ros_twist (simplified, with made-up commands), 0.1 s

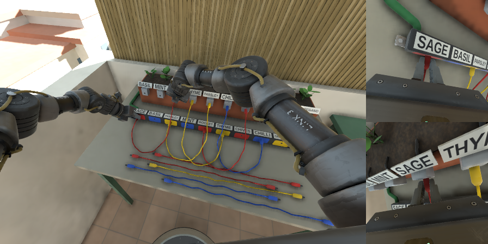R 775 -29 113, 55 13 -82, -31 -89 -34, 14. L 730 193 38, 36 -44 -82, -31 -89 34, 13. Base. Camera 130 -8 649, 66 -6 -75, -10 -100 0

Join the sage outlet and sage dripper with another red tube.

right_twist: {linear: {x: 0.011, y: -0.001, z: 0.010}, angular: {x: 0.00, y: 0.00, z: 0.00}}
right_gripper: {position: 0.029}
left_twist: {linear: {x: 0.000, y: 0.000, z: 0.000}, angular: {x: 0.00, y: 0.00, z: 0.00}}
left_gripper: {position: 0.029}
cmd_vel: {linear: {x: -0.003, y: 0.000}, angular: {z: 0.01}}
